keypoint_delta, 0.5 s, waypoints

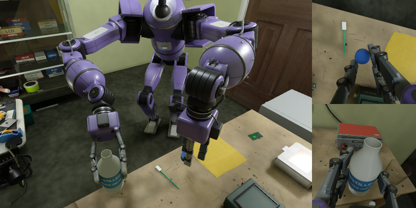R -120 444 298, 25 38 -89, -96 0 -27, 58. L 109 457 364, 0 100 0, 52 0 85, 30. Camera 549, 0 59 81, 100 -1 0

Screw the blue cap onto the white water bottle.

R615499555515499516540499504 L501377517480499499521499504
